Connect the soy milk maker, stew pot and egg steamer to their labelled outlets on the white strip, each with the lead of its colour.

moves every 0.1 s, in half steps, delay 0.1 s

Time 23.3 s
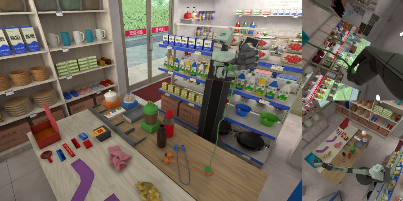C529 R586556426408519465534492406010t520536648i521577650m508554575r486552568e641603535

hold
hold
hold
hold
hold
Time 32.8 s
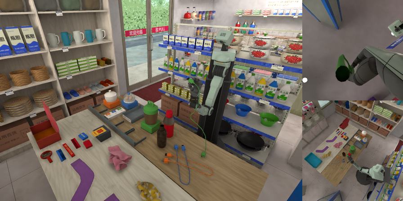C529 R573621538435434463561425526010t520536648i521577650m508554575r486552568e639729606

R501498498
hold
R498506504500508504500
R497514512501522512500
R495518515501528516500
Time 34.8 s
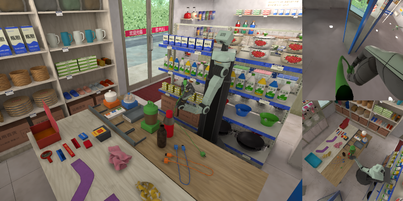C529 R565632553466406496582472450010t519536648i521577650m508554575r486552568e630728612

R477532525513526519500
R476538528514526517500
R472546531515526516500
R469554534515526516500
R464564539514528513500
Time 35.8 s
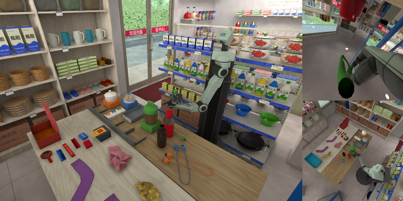C529 R549661572487402485545508411010t519536648i521577650m508554575r486552568e630729624

R468570549503534503500
R471572548503534503500
R474574547504534502500
R475574548504536500500
R479576550504536500500
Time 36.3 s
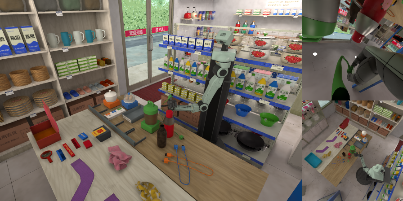C529 R540682586486402486513513402010t519536648i521577650m508554575r486552568e634731629

R481580551505534498500
R482584549508530497500
R485588546510528493500
R487588542510522489500
R486588540509514485500
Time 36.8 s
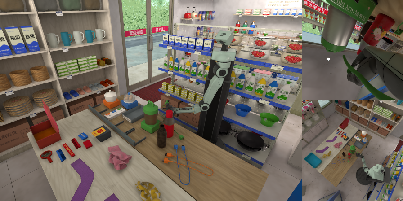C529 R534706599479404484482520404010t519536648i521577650m508554575r486552568e639732632

R484580530509502480500
R482566520507490475500
R482550509505484471500
R484536501503480470500
R485526500500478471500
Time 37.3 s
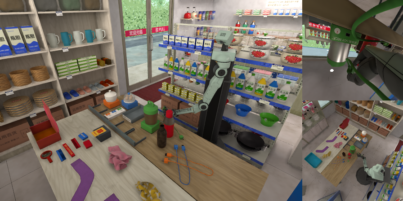C529 R529727606461411476489531406010t519536648i521577650m508554575r486552568e637731635

R486522496499478473500
R487520494501478474500
R486516496502478472500
R489516495502478472500
R492518494502478472500
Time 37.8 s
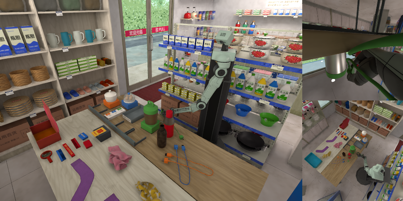C529 R524733605445424465517530406010t519536648i521577650m508554575r486552568e631730637

R495516496501484478500
hold
hold
R504508500501498498500
R501512498501492487500
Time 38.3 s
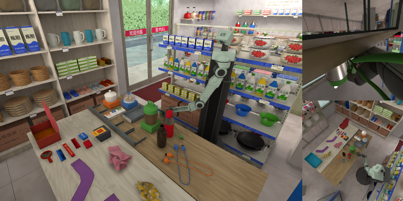C529 R522735604438433458532527409010t519536648i521577650m508554575r486552568e628728638

R495518496502484477500
R495520496502482472500
R496520498503482470500
R496518498505482471500
R498518499505482471500
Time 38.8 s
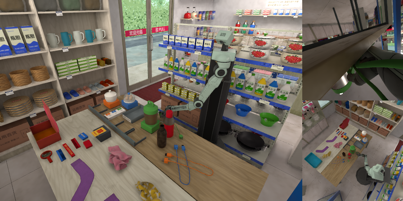C529 R520739602432448448549520415010t519536648i521577650m508554575r486552568e624727640

R498518499505484471500
R496516498505484471500
R496516498505484469500
R496514500505486469500
R496514500506488472500
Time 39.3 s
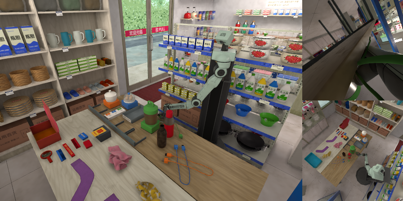C529 R519745601429472436566507425010t519536648i521577650m508554575r486552568e618724642

R494516499506490474500
R491518496506492478500
R491522491504494486500
R494514493501496494500t503526492i505474491
hold
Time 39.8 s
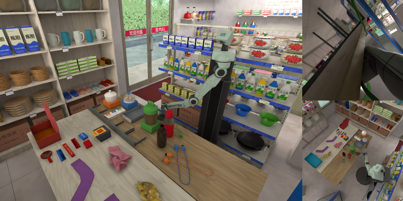C529 R517750600431490428572495431010t519536648i521577650m508554575r486552568e611720643

hold
R499506497497500501500
hold
Rt504526491i502472490
hold
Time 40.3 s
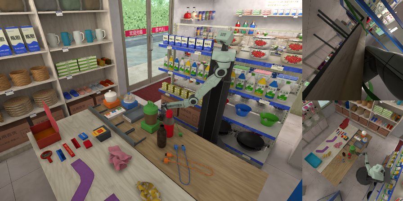C529 R516751600430493428572494431009t518537648i523577650m508554575r486552568e611720643

hold
hold
hold
hold
hold
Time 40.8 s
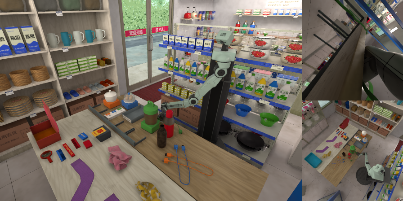C529 R517751600430494428572494431009t517537648i520577650m508554575r486552568e611720643

R500494496503500495500
R500484496509502486500
R502484496510504483500
R503488499511506481500
R503492499511506481500
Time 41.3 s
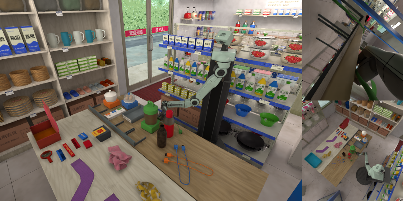C529 R516749600429505430570492429009t518537648i520577650m508554575r486552568e616723642

R501494498514504480500
R499498497514504480500
R498498499514506480500
R500502500514506480500
R501504498513504482500
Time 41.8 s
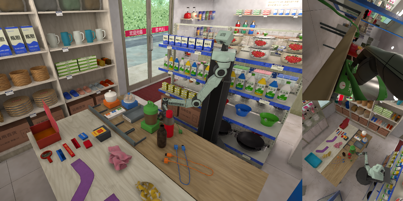C529 R516749599429529436564488424009t518537648i520577650m508554575r486552568e619725640

R501502498510502489500
R498500499
hold
R500500500
hold
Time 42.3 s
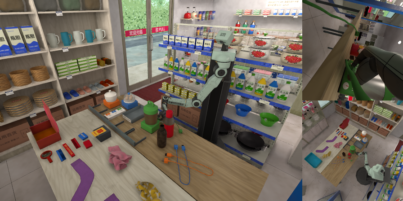C529 R516750599431539440561488422009t518537648i520577650m508554575r486552568e619725640

hold
R503500499
R503500497
R503500497
hold
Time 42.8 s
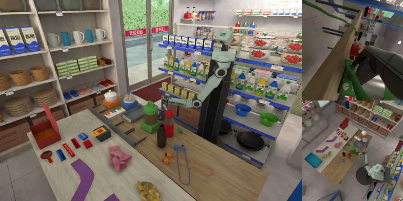C529 R517750599431539440561488422009t518537648i520577650m508554575r486552568e620725639

hold
R498498499508494493500
R496496498516490485500
R495494497517488482500
R496496498518488480500
